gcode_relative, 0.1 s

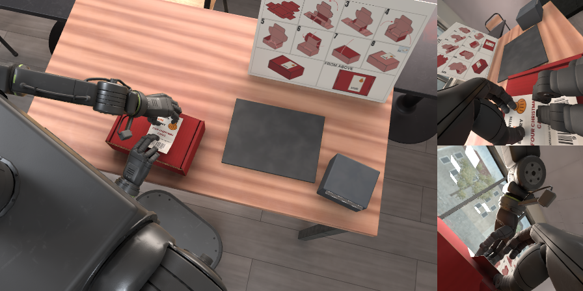R 260 92 905, 88 3 -48, 47 15 87, 32, tips 14 14 103, 20 58 105, 5 59 105, -8 34 52, -19 33 47. L 331 114 887, 1 -1 -100, -79 61 -1, 28, tips 12 -18 104, 19 -58 105, 4 -61 105, -11 -62 102, -23 -64 92. Base. Camera 138 -223 1812, 23 19 -95, 61 -80 -1

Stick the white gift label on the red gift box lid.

T1 G91 G1 X-3.0 Y-0.4 Z0.3 A0.0 B0.0 C0.0 S29.7
T1 M100 (thumb) -0.5 1.6 0.4
T2 G91 G1 X0.0 Y0.0 Z0.0 A0.0 B0.0 C0.0 S30.5
T2 M100 (index) -0.1 -1.4 -0.2
